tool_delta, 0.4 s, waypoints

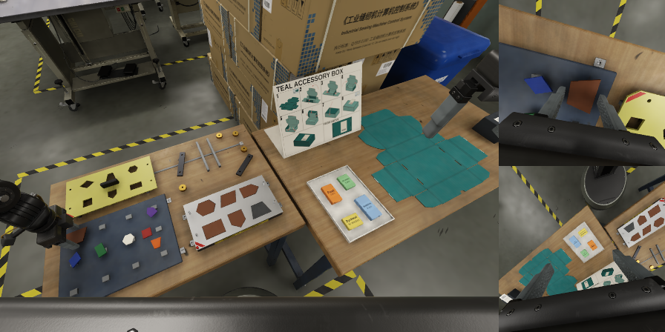R 362 259 261, 0 100 0, -100 0 0, 110. L -579 723 231, 0 100 0, -43 0 90, 60. Base. Head 0 54. Camera 744, 0 81 58, 100 0 0

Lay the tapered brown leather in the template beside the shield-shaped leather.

R500500500 L501499500500500500483 B500500500
